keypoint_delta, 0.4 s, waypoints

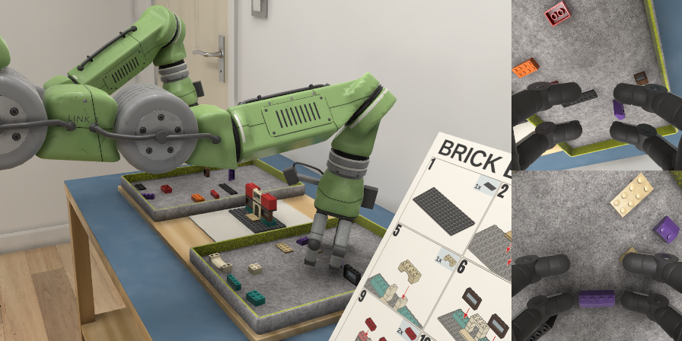R 111 404 807, -17 98 4, 21 0 98, 40, tips 18 -28 131, 18 28 130, -18 28 130, -18 -28 131. L -126 324 1162, 24 97 0, -3 0 100, 24, tips 19 20 131, 18 -20 130, -18 -20 130, -18 20 130. Base. Camera 425, 0 31 95, 100 -1 0

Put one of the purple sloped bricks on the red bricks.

R500503500501501504499501495t500504500i500498500m500497500r500503500 L500500500500500495500500504t500499500i500500500m500501500r500500500 B500500500
